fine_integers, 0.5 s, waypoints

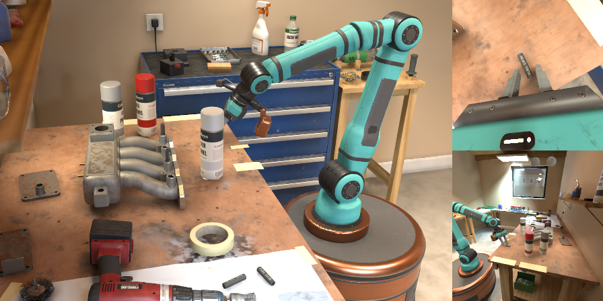R 555 29 904, 54 -15 -83, -26 -96 0, 31. Base. Camera 819 1645 1614, -16 -88 -44, -99 17 2
55450,2927,90410,29061,-3897,8904,3148,0,0,0

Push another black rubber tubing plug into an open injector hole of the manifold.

55450,2927,89810,29133,-3779,8947,48,0,0,0
